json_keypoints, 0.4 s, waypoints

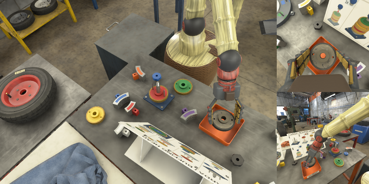R 466 408 86, 32 28 -90, 66 -75 0, 99. Camera 961 457 935, -38 -44 -81, -62 77 -12
{"arm": {"points": [427.2, 373.4, 194.3, 426.1, 452.2, 86.0, 505.0, 363.0, 85.7]}}

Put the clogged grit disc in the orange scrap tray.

{"arm": {"points": [425.3, 371.4, 184.7, 427.4, 446.5, 76.3, 499.8, 364.6, 76.1]}}
